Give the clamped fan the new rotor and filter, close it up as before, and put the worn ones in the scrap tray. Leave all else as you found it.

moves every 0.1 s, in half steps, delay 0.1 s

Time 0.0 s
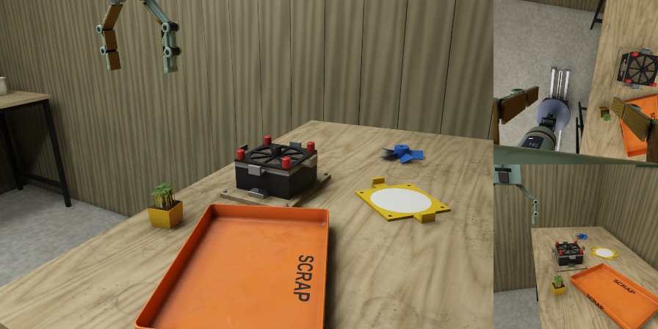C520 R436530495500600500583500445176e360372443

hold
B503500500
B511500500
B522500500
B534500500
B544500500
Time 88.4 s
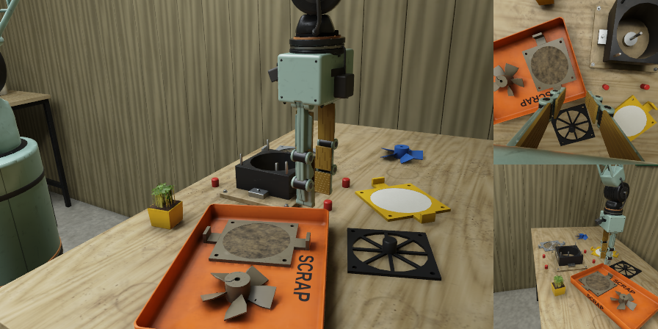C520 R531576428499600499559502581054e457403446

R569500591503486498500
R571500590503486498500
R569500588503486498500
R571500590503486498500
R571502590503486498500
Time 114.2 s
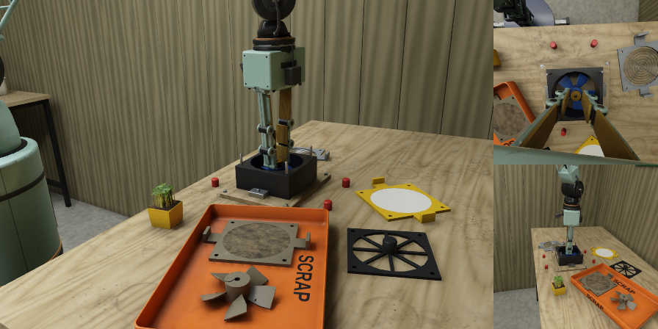C520 R513579477500600500559500581033e450395473

hold
hold
hold
R500500500500500500467
hold
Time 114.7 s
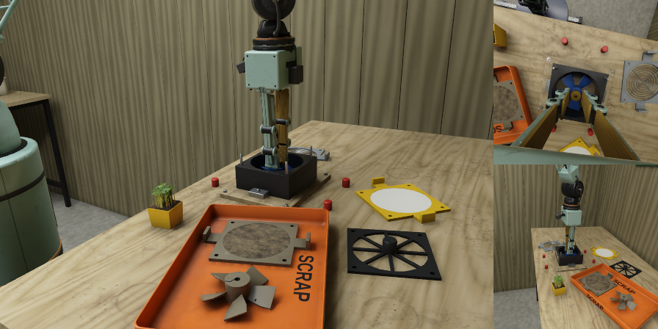C520 R513579477500600500551500586033e450395473

hold
hold
hold
hold
R500502500500508500500
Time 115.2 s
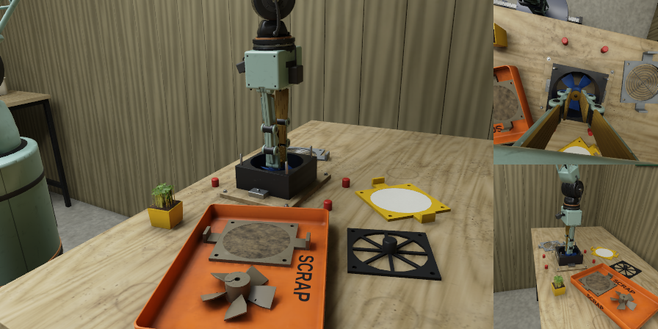C520 R513579477500600500551500586024e450395473

R500502500500524500500
R500502500500544500500
R500502500500564500500
R500502500500578500500
R500502500500582500500
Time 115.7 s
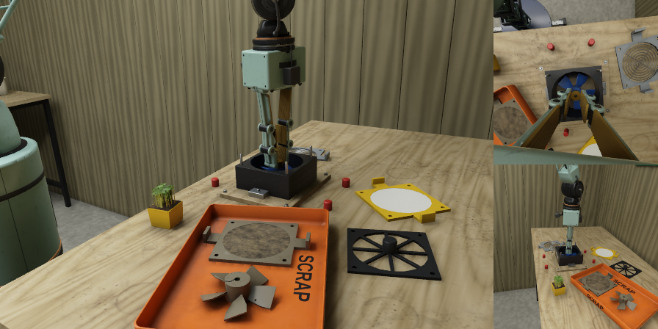C520 R513579477500600500583500556024e450395473

R500502500500584500500
R500502500500584500500
R500502500500584500500
R502502499500584500500
R502502499500584500500
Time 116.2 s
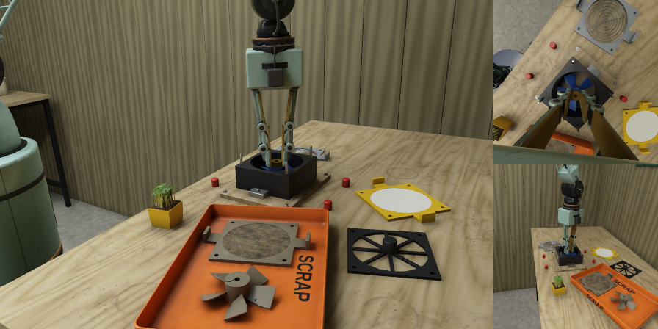C520 R513579477500600500598500483024e450395473

R502502499500582500500
R502502499500582500500
R502502499500584500500
R502502499500584500500
R502502499500582500500
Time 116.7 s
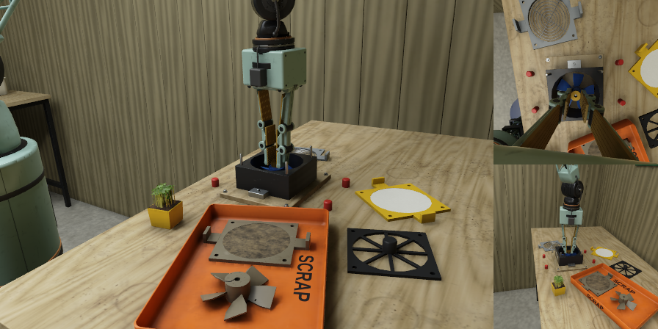C520 R513579477500600500559500419024e450395473

R502502499500582500500
R502502499500584500500
R502502499500584500500
R502502499500584500500
R502502499500584500500
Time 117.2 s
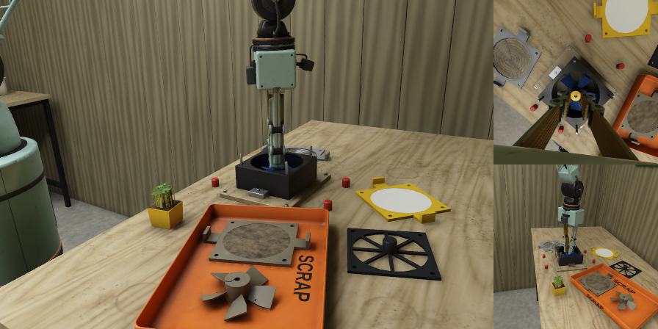C520 R513579477500600500487500401024e450395473

R502502499500582500500
R502502499500582500500
R502502499500584500500
R502502499500584500500
R502500499500582500500
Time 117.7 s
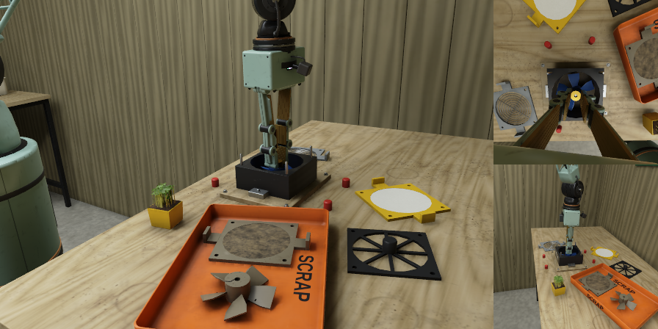C520 R513579477500600500422500437024e450395473

R502500499500582500500
R502500499500584500500
R502500499500584500500
R502500499500582500500
R502500499500582500500
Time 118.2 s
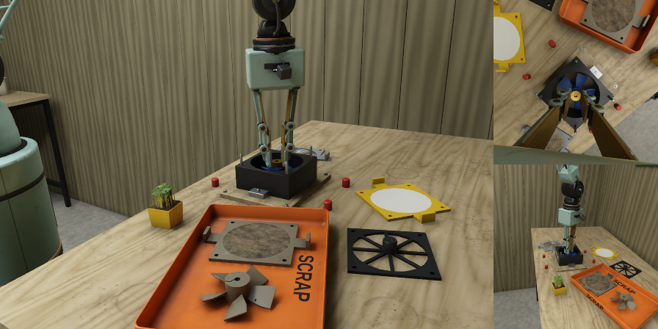C520 R513579477500600500400500508024e450395473

R502500499500584500500
R502500499500584500500
R502500499500584500500
R502500499500582500500
R502500499500582500500
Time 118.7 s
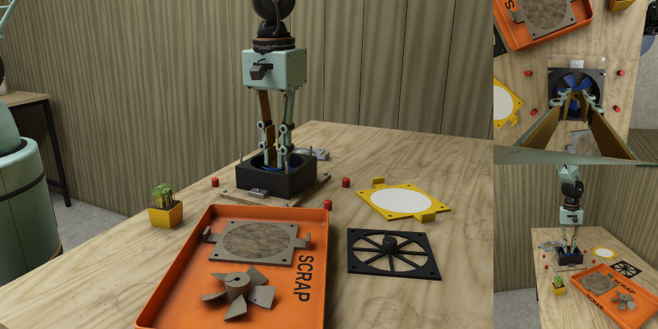C520 R513579477500600500434500575024e450395473

R502500499500582500500
R502500499500570500500
R502500499500540500500
hold
hold
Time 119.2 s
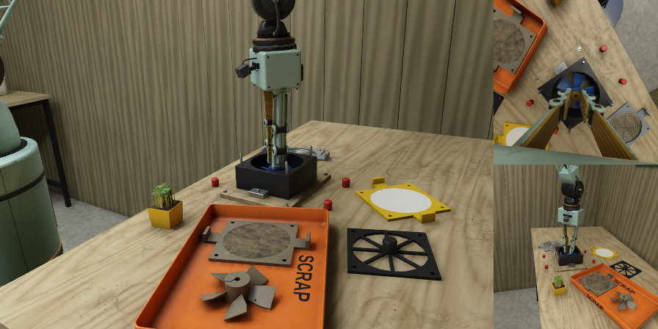C520 R513579477500600500476500597024e450395473

R500500500500500500510
R500500500500500500509
hold
hold
R500500500500498500500
R500500500500486500500
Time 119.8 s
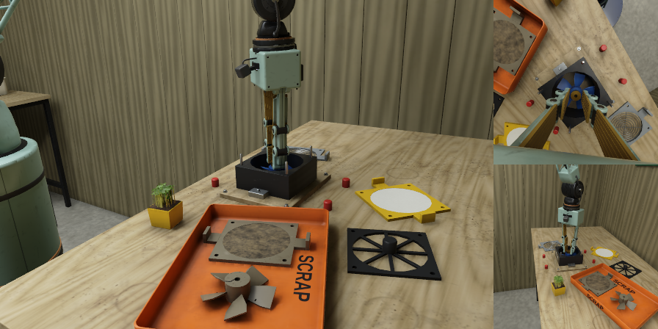C520 R513579477500600500476500597033e450395473

R500500500500470500500
R500500500500448500500
R500500500500428500500
R500500500500418500500
R500500500500418500500
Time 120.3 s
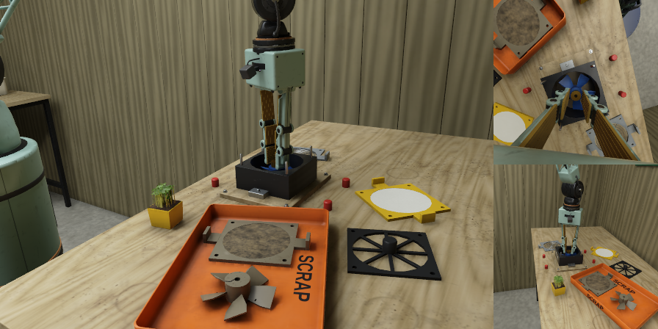C520 R513579477500600500437500578033e450395473

R500500500500418500500
R500500500500416500500
R500500500500418500500
R500500500500418500500
R500500500500418500500
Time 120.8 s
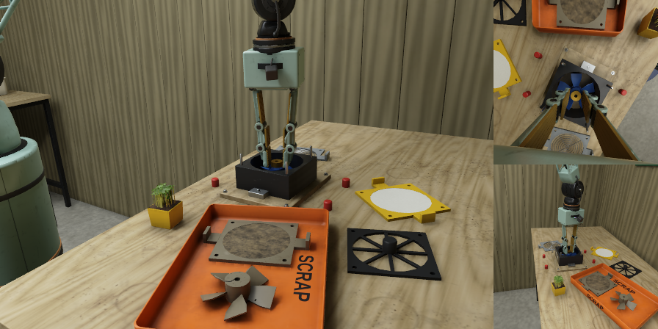C520 R513579477500600500401500514033e450395473

R500500500500416500500
R500500500500416500500
R500500500500418500500
R500500500500418500500
R500500500500418500500
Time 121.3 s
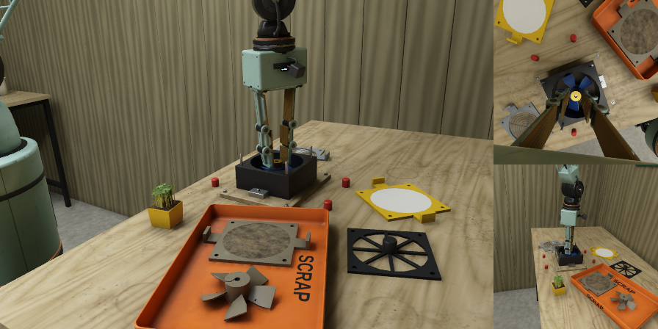C520 R513579477500600500419500441033e450395473

R500500500500418500500
R500500500500418500500
R500500500500416500500
R500500500500416500500
R500500500500418500500
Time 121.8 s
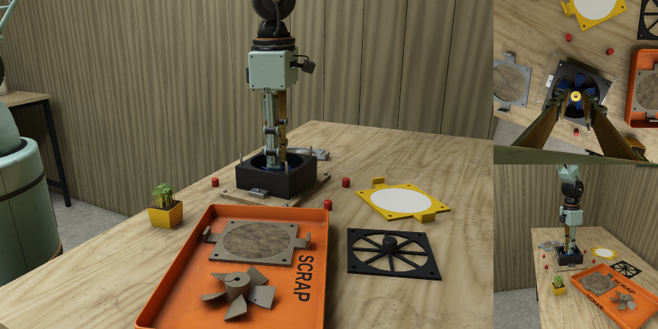C520 R513579477500600500482500402033e450395473

R500500500500418500500
R500500500500418500500
R500500500500418500500
R500500500500416500500
R499500498500416500500
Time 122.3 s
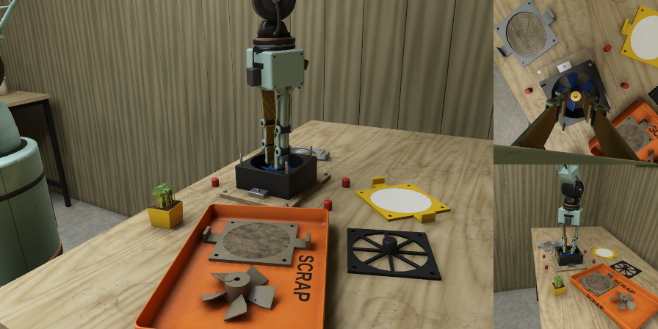C520 R513579477500600500555500416033e450395473

R499500498500418500500
R502500499500418500500
R503500500500418500500
R500502500500416500500
R498500501500418500500
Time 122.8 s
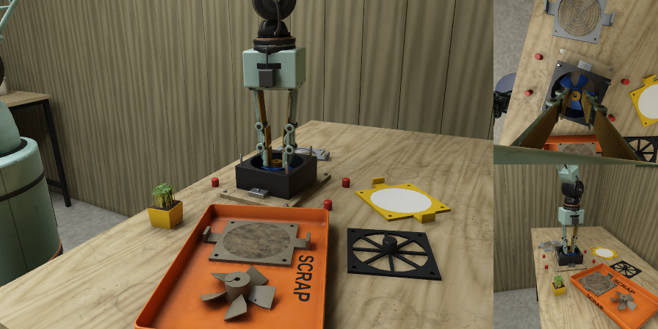C520 R513579477500600500597500478033e450395473

R500500500500418500500
R500500500500418500500
R500500500500418500500
R500500500500416500500
R500500500500416500500
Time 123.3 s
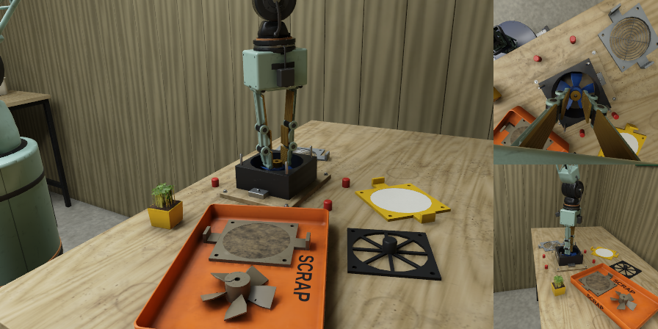C520 R513579477500600500586500551033e450395473

R500500500500418500500
R500500500500442500500
hold
R500500500500496500500
hold
